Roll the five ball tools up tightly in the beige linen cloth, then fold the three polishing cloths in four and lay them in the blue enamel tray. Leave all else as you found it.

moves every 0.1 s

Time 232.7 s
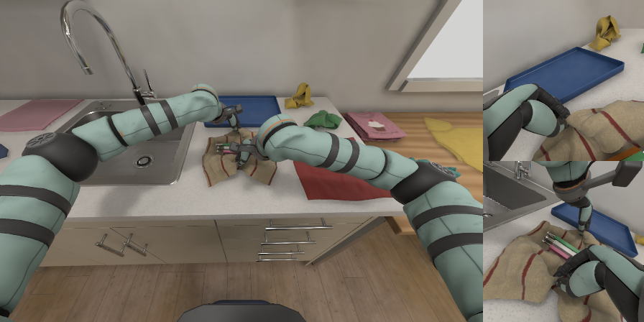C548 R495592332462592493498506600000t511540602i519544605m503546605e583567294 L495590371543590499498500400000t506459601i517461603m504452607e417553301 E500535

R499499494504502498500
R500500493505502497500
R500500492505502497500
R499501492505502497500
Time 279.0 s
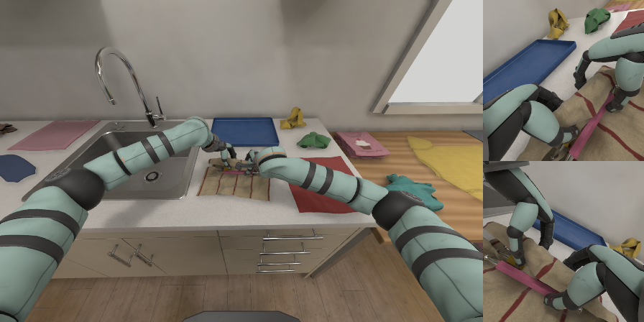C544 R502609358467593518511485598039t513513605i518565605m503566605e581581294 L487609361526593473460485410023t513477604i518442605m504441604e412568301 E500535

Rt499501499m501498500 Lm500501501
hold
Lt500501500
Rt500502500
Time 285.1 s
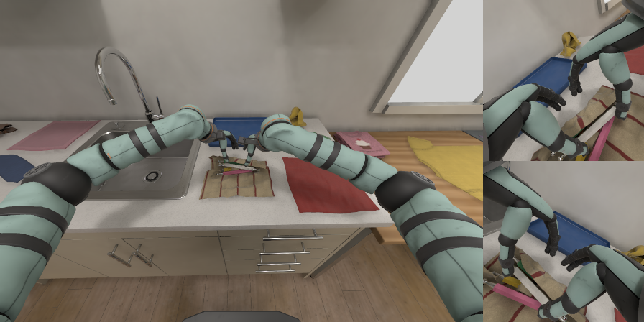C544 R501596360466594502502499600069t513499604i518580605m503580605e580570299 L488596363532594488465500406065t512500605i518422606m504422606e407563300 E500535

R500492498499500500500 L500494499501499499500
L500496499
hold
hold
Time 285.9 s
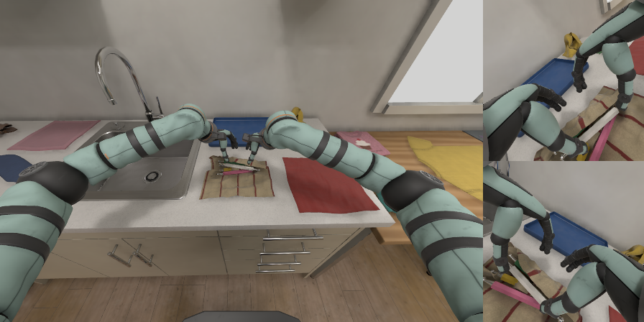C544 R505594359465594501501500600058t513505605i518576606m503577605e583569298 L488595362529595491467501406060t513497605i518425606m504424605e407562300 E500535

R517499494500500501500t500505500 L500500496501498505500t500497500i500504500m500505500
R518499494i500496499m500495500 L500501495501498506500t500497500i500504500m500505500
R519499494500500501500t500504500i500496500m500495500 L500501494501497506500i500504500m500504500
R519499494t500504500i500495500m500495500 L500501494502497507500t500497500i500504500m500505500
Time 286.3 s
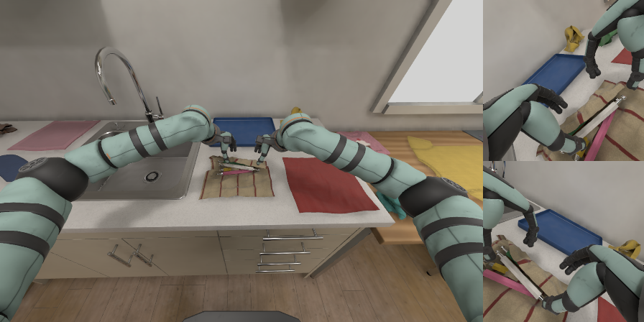C544 R513595357464593501501499600049t513509605i518571605m503570605e590569294 L487596360521598494471500404052t513494605i518429606m504430605e408560301 E500535

R518499494499500501500t500504500i500495500m500495500 L500501494502497507500t500497500i500504500
R516499495t500504500i500495500m500495500 L500502494502496507500t500497500i500505500m500505500e506492503
R512500496t500504500i500495500m500495500 L500502494502497507500t500497500i500504500
R509500497t500504500i500495500m500495500 L500502494501497506500t500494500i500505500m500505500
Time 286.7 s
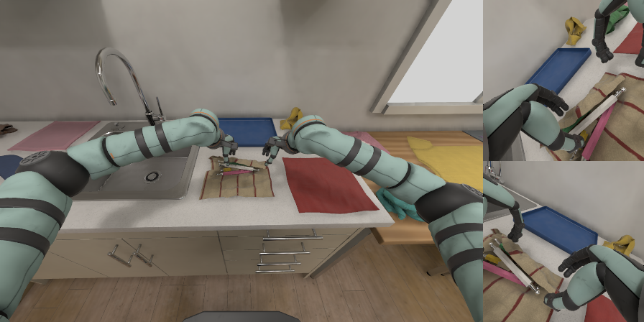C544 R519595355463593500501500600038t513514605i518564605m503564605e596570291 L487598359511599497475500403043t513490605i518435606m504435605e409557302 E500535

R505501499t500504500i500495500m500495500 L500502495501498505500t500496500i500504500
R502501500t500504500i500495500m500495500 L499502497501498504500t500496500i500505500m500505500
R502501500t500504500i500495500m500495500 L499503497501498503500t500496500
R502502501t500504500i500495500m500495500 L500503497t500495500
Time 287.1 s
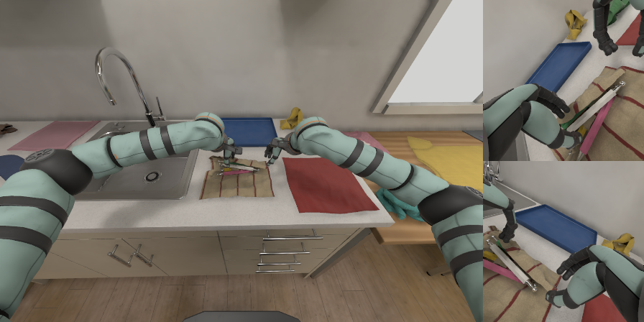C544 R521596355463593500501500600028t513518605i518559605m503559605e597570290 L487599358506600499478500402034t513486605i518439606m504440605e411557303 E500535

R501503501t500505500i500496500 L500503498500500501500t500499500i500502500
R501503501t500505500i500496500m500496500 L499503498t500494499i500504499m500502499
R501503502t500505500 L499504499t500497500i500500499m499500500
R501504502t500504499i500497499 L500505499t500498500i500499500m500499500
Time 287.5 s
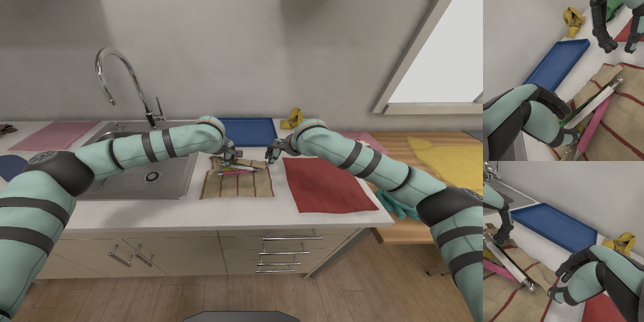C544 R521599357463593500501500600017t513524605i518554605m503554605e597571289 L486602358505600499478500402027t513481605i518442605m503441605e411558303 E500535

R500503501t500509497i500493498m500497499 L500505499
R500502500t499504500i500496500m500496500 L500504499
R500501500 L499503499
R500500500t500500501 L499502499
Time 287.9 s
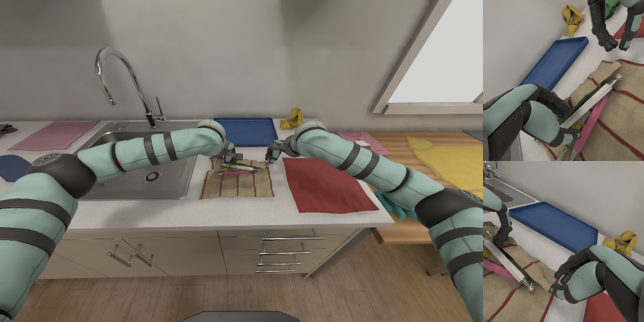C544 R522600358463593500501500600009t513528604i518549605m503550605e597572289 L486604358505600499478500402028t513481605i518441605m504440605e411559303 E500535

Rt500502499i500498499m500498499
R500499499t500501500i500500501m500499500
Ri500501500
Rt500499501m500501501
hold
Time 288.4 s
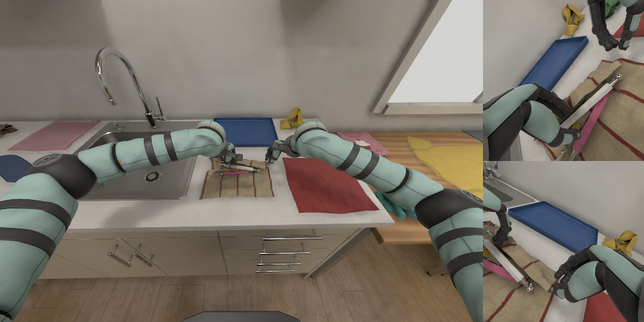C544 R522600358463593500501500600008t513529604i518550605m503549605e597572289 L486604358505600499478500402028t513481605i518441605m504440605e411560303 E500535

L500500498
L500501498
L500501499
L500501499
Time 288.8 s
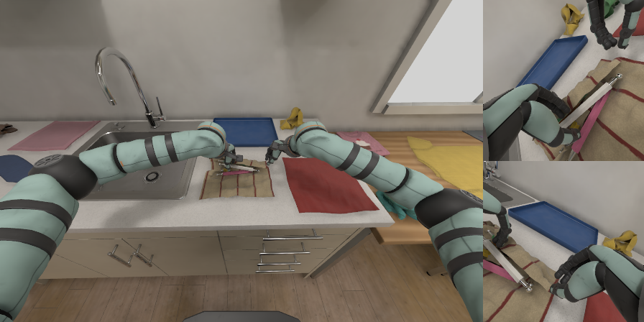C544 R522600358463593500501500600008t513529605i518550605m503550606e597572289 L487605358505600499478500402028t513481605i518441605m504440605e411560303 E500535

L499501498
L499500497
L499500497
L499500498
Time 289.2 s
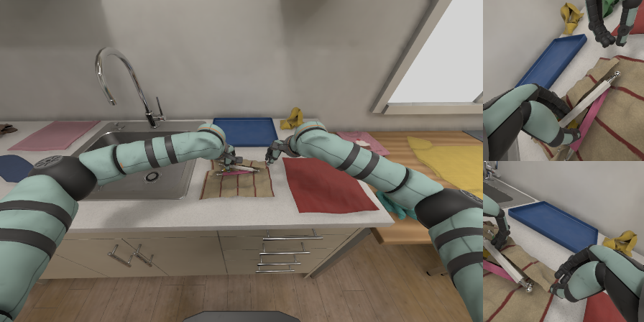C544 R522600358463593500501500600008t513529605i518550605m503550606e597572289 L486606357505600499478500402028t513481605i518441605m504440605e411561302 E500535

L500500498
L500501497
L499501497
L499500498
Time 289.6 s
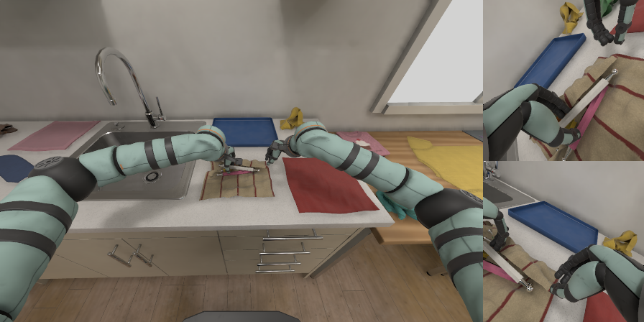C544 R522600358463593500501500600008t513529605i518550605m503550606e597572289 L486607356505600499478500402028t513481605i518441605m504440605e411561302 E500535

L499500498
L500501497
L500501497
hold
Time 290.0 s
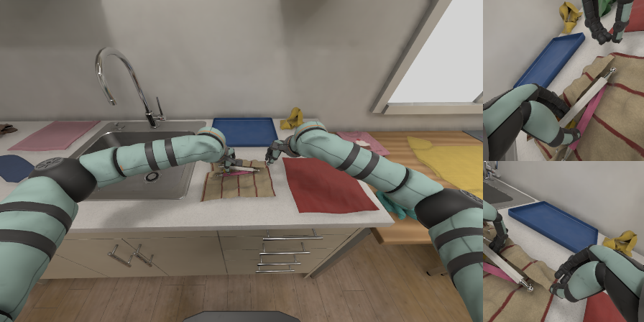C544 R522600358463593500501500600008t513529605i518550605m503550606e597572289 L486608356505600499478500402028t513481605i518440605m504440605e411562302 E500535

L499500498
hold
hold
hold
Lt500499500
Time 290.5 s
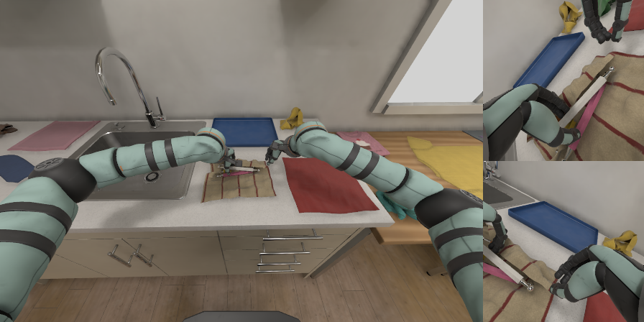C544 R522600358463593500501500600008t513529605i518550605m503550606e597572289 L486608356505600499478500402028t513481605i518440605m504440605e410562302 E500535

L500498500500499500500t500497500i500502500
L500498501500498500500t500494499i500504500m500502500
L500499500500497500500t500493498i500505499
L500499500t500495499m500502500
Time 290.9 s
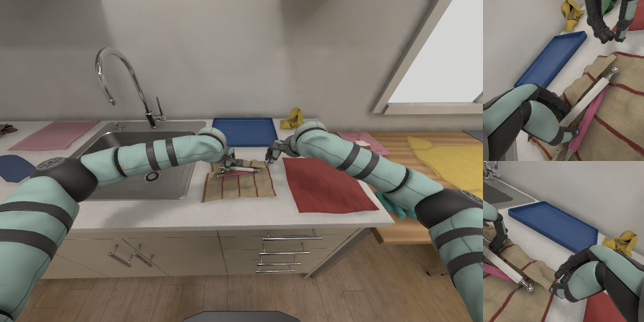C544 R522600358463593500501500600008t513529605i518550605m503550606e597572289 L486608356505600499481500402021t513476604i518444605m504441605e411562302 E500535

L500498500500498500500t500496499i500503499m500502499
L500498500500497500500t500499500i500501500m500501500
L500499501t500498500i500501500m500502500
L500499501501498500500t500503501i500499501m500501501
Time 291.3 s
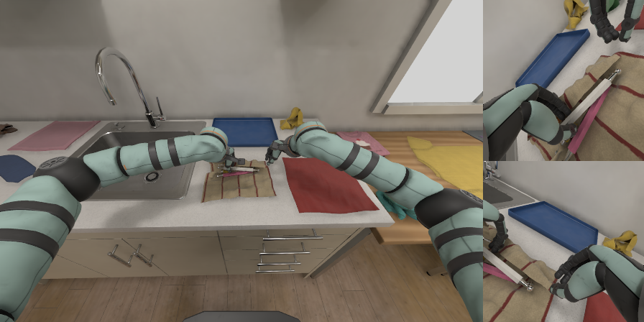C544 R522600358463593500501500600008t513529605i518550605m503550606e597572289 L486608357505600499484500401015t513473603i518446604m504443605e412562303 E500535

L500498501501497500500m500502500
L500498501500497500500t500499500i500501500m500501500
Lt500500501i500502500m500502500
Lt500499500m500501500
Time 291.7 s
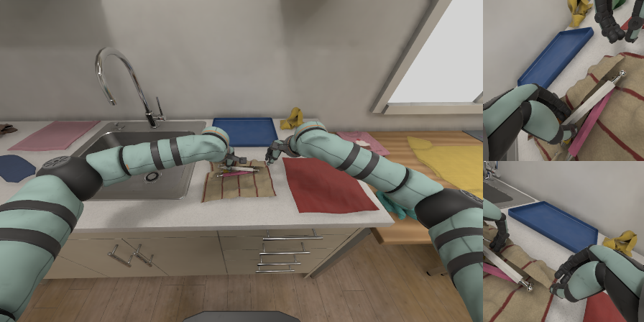C544 R522600358463593500501500600008t513529605i518550605m503550606e597572289 L486608358505600500488500401015t513474604i518446605m504445605e413562303 E500535

Lt500496499i500503499m500502499
Lt500496500i500504500m500504500
Lm500504500
Lt500503501i500498501m500504501
